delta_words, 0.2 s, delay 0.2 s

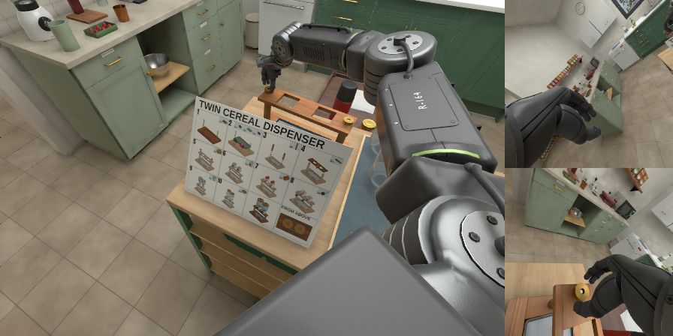R 57 438 691, 1 100 -2, -29 2 96, 40, tips 13 13 104, 20 66 106, 6 66 106, -9 34 55, -18 33 50. L -556 182 185, -10 93 36, 1 36 -93, 16, tips 13 -25 105, 20 -53 105, 5 -54 106, -8 -34 55, -18 -33 50. Base. Head -33 52. Camera 637, 0 79 61, 100 0 0

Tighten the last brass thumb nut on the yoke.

R right 2 down 1 away 2 tipaway 1 ccw 29 tipleft 1 close 1t500500500i500500500m500500500r500500500l500500500 L right 0 open 1t500500500i500500500m500500500r500500500l500500500 B500500500
